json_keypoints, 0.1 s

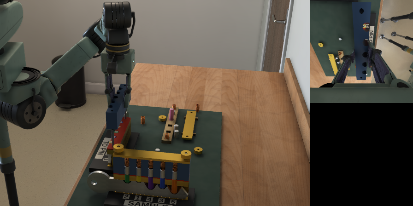R 527 -72 191, 0 0 -100, -99 15 0, 30. Base. Camera 616 -1220 744, 1 90 -44, 100 0 2
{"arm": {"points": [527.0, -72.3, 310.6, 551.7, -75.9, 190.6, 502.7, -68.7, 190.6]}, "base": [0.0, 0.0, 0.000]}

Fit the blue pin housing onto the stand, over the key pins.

{"arm": {"points": [526.3, -71.4, 307.4, 546.3, -74.5, 187.5, 506.8, -68.6, 187.4]}, "base": [-0.1, 0.1, 0.000]}
